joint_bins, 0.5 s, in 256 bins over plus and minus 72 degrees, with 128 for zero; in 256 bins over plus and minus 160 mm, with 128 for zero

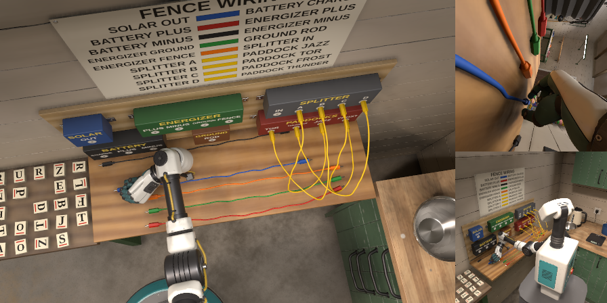R joints 46 8 50 70 -106 -160, 567 -99 16, 45 71 -54, -85 53 0, 12, tips 15 28 125, 15 66 126, 6 43 74, -10 41 66, -21 39 60. Torso joints 428. Base. Camera 244 -340 1293, 26 -8 -96, -29 -96 0

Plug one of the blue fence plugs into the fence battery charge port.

130 128 122 126 130 124 8 128 134 128 129 123 128 128 128 128 128 128 128 128 128 128 128 128 128 128
